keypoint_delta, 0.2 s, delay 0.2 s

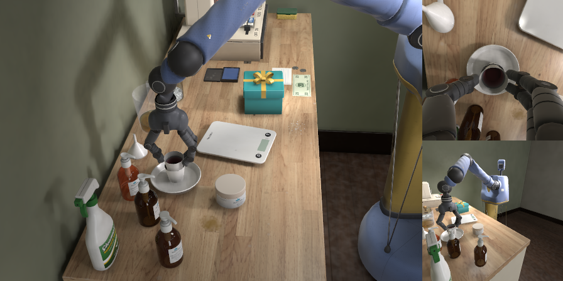R -157 883 1080, 0 100 1, 100 0 -5, 51, tips 0 -37 176, 15 36 178, -15 37 178. Camera 973, -3 61 79, 100 5 0

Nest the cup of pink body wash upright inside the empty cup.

R500506501516499498485499499t500502500i500498499m500498499
